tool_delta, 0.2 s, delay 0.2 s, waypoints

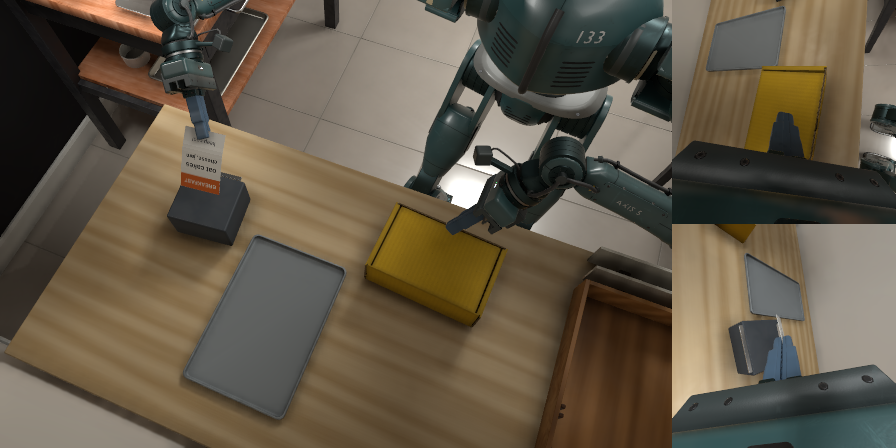R -252 821 551, 20 53 -82, -17 -81 -56, 0. L 185 867 386, -62 77 -13, 40 46 80, 0. Base. Camera 1014, -2 91 41, 100 2 0

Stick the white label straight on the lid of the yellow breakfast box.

R505515491500500500501 L500500500 B500500500
